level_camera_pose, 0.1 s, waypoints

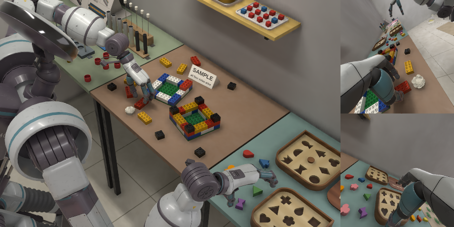R 243 1093 816, 35 93 14, 87 -38 33, 119, tips 21 -14 152, 30 130 154, 6 130 155. L -140 1229 1434, 5 100 -2, -80 6 59, 41, tips 21 -27 153, 30 -89 155, 5 -89 155. Base. Camera 1281, 0 68 73, 100 1 0
R561773454535593514587462533119t500500500i500500500m500500500 L465807609505600498420506559041t500500500i500500500m500500500 B500500500

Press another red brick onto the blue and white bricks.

R561773454535593513587463534119 L465807609505600498420505559041
